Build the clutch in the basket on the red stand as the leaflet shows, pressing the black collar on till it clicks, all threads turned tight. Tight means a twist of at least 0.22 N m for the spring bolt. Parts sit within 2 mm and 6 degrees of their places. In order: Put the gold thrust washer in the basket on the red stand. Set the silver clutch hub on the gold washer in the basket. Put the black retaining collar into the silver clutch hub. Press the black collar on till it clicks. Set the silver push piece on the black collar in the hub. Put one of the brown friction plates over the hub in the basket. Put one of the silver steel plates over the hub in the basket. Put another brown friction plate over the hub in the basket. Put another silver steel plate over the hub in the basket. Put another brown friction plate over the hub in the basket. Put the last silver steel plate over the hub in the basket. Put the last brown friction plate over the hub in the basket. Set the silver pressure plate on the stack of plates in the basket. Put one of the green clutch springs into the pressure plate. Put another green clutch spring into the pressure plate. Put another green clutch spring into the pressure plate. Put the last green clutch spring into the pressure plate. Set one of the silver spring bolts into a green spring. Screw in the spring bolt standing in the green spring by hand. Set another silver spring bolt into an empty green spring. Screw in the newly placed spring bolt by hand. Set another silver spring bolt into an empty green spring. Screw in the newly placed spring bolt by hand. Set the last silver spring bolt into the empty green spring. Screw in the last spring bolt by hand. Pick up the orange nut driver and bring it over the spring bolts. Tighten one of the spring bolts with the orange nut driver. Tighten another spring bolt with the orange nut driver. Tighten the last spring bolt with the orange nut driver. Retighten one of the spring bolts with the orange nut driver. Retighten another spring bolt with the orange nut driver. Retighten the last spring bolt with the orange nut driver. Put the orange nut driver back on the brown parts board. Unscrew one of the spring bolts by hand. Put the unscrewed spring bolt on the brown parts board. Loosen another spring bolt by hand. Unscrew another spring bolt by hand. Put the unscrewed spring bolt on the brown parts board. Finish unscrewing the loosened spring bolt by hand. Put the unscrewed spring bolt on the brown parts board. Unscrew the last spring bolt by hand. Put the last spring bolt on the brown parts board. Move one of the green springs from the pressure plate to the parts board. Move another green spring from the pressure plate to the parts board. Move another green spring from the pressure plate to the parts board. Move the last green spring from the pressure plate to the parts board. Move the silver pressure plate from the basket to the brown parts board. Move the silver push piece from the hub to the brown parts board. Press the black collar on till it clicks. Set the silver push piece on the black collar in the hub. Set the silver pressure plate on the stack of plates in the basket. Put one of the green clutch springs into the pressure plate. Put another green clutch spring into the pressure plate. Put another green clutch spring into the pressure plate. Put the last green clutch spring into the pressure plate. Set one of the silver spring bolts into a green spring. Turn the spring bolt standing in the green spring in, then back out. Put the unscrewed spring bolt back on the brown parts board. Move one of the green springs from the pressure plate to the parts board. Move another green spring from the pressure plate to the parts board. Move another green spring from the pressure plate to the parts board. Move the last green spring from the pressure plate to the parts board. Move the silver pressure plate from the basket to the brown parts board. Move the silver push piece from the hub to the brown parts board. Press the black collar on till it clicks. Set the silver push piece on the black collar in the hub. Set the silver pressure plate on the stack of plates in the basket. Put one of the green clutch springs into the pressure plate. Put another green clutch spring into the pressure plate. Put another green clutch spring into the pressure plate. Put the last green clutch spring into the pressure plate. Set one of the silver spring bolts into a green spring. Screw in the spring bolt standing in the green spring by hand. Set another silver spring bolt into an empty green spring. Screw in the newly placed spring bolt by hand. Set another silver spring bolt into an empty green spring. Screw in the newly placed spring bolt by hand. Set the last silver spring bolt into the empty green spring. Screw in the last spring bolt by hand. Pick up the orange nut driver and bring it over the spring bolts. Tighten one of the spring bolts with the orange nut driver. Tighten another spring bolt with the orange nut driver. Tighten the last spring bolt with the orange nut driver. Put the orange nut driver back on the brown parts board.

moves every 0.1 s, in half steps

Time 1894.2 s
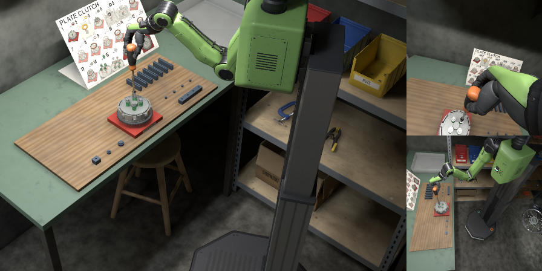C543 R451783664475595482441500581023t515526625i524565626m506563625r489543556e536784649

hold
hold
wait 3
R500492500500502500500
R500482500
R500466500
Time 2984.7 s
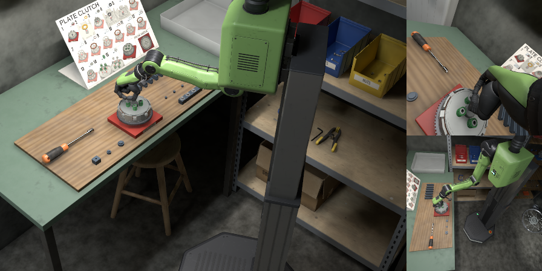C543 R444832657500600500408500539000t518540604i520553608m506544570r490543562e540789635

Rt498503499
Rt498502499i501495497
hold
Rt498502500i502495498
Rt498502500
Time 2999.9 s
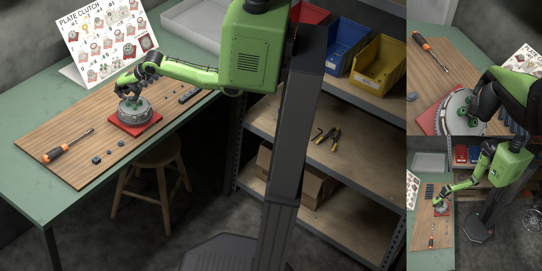C543 R444833657500600500408500539001t517534606i519555607m507543574r490540566e539789635

hold
Rt501505498i501496498m500500497r500500497
Ri500495498m500500497r500500497
Rt500505498m500500497
Rm500500497r500501497
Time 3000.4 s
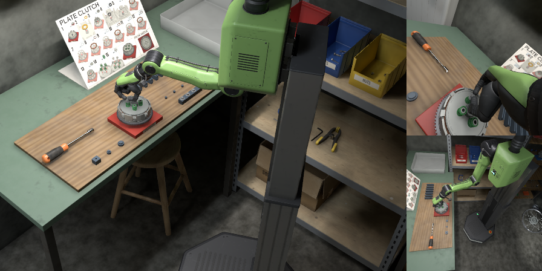C543 R445833657500600500408500539000t517534607i519555608m507543569r490540561e539789635

Rt501506497i501495497m500500497r500501497
Rm500500497
Ri501494497m500500497r500501497
Rm500500497
hold
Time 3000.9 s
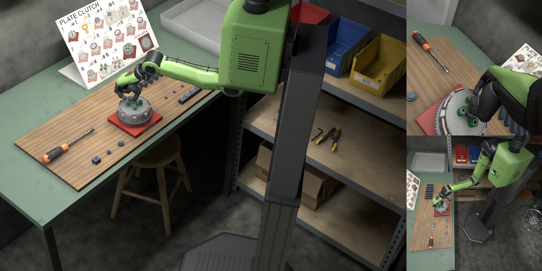C543 R445833657500600500408500539000t517534607i519555608m507544564r490542556e539789635

Rm500501499r500501499
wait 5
Rt501503498i501498498m500500501r500500501
Rt500498500i500504500m500500502r500499502
Ri500505500m500500503r500499503
Rm500500503
Rt501499500i499502500r500500502
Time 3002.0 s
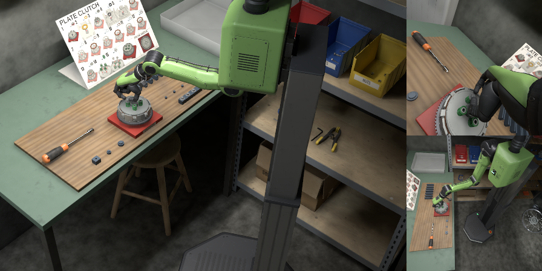C543 R445833657500600500408500539004t518533606i519560608m507544566r490542558e539789635

R500500500m500500502
Ri500499500r500500501
Rt501502499i501496499m500500502r500500501
Rt500506498i501492498
Rt500508498i501490498r500500501
Rt498507498i501492498
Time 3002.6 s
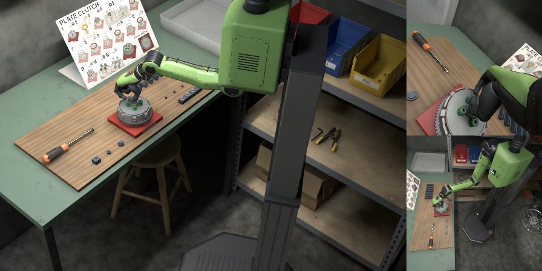C543 R445833657500600500408500539001t519534606i519556608m507544569r490542560e540789635

Rm500500501
Ri502493496
Rt498508497
Ri502492496r500499501
Rt498509496i502492496
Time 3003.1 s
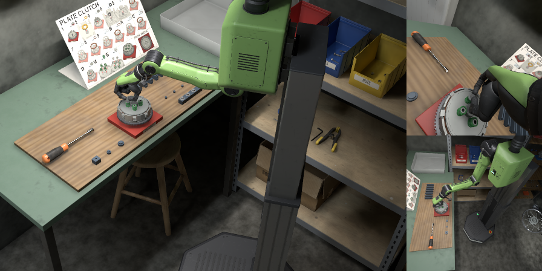C543 R445833657500600500408500539000t516535607i520555608m507544570r490542561e539789635

hold
Rt499509496i500492496
Ri499492496
Rt497501500i502499500
Rt495498500i503501500
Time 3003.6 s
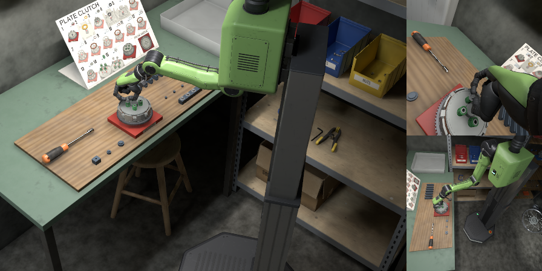C543 R445833657500600500408500539000t512537607i525553608m507544570r490541561e539789635

Ri503503500
Rt500497500i501504500
Rt505497499i496505499
Rt509497500i492504500
Rt509498500i492503500
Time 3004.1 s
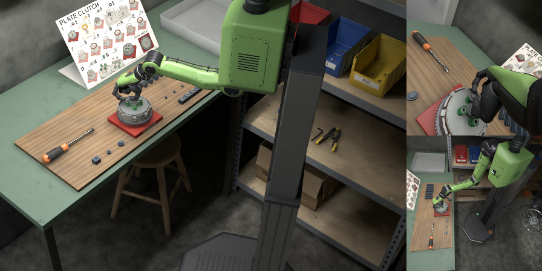C543 R445833657500600500408500539004t513533606i523559608m507544570r490541561e540789634

Rt505501500i495499500
Rt502505498i499494498
Rt500508497i501490497
Rt499507498i502491497
Rt499507498
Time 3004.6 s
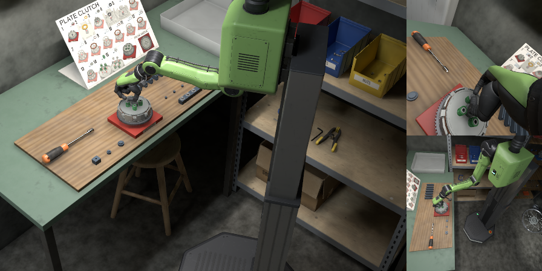C543 R445833657500600500408500539001t518534606i519556608m507544570r490541561e540789635

hold
Rt498508497i501492497
Ri501492496
Rt498508496i502492496
Rt498509496
Ri501492496
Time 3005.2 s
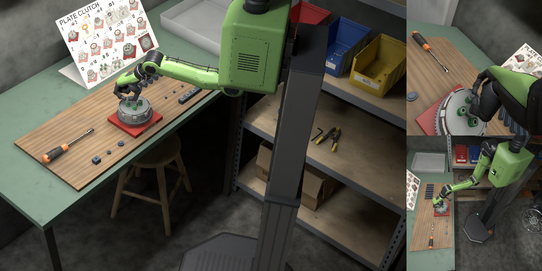C543 R445833657500600500408500539000t515535607i523555609m507544570r490541561e539789635

Rt499509496i499491496
Rt498502499i502498499
Rt496499499i503500499
Rt496498500i503503500
Rt498497500i502504500
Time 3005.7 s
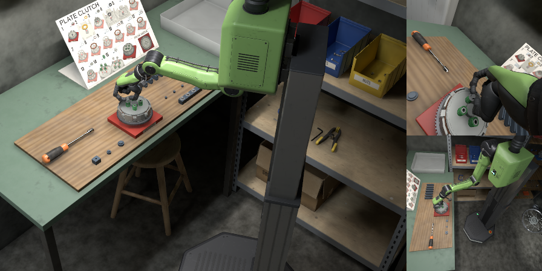C543 R445833657500600500408500539000t509536606i527554608m507544570r490541561e539789635

Rt503497500i498504500
Rt507497500i493504500
Rt509498500i491503500
Rt507500500i494501500
Rt504503499i498496499
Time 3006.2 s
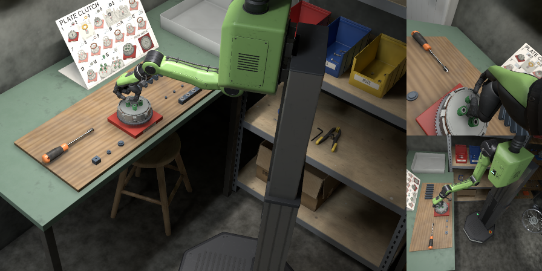C543 R445833657500600500408500539004t517532606i519560608m507544570r490541561e540789635

Rt501506498i500492498
Rt500508497i501490497
Rt498507498
hold
Ri502493496
Rt498508496
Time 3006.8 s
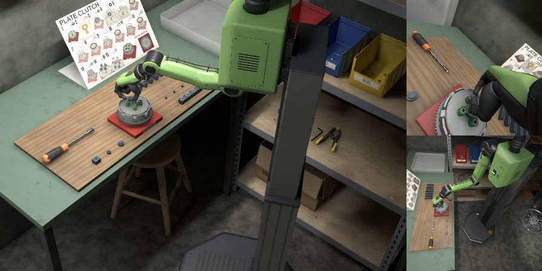C543 R445833657500600500408500539000t517535607i519555608m507544570r490541561e539789635

Ri502492496
Rt498509496i502492496
hold
Ri501491496
Rt500509497
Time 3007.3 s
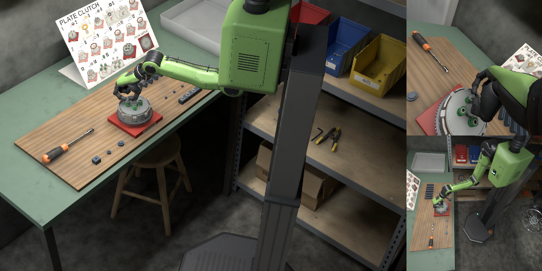C543 R445833657500600500408500539000t512536607i524554608m507544570r490541561e539789635

Rt497500500i502499500
Rt496498500i502503500
Ri502503500
Rt501497500i500504500
R500498500t506497500i495504500
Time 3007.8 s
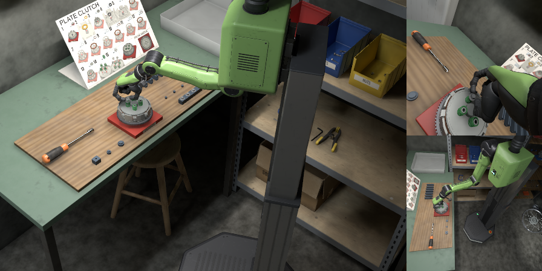C543 R445833657500600500408500539000t508535607i527556608m507544570r490541561e540789635

Rt509497500i492504500
Rt508498500i493502500
Rt505501499i497498499
Rt502505498i500493498
Rt501508497i501490497
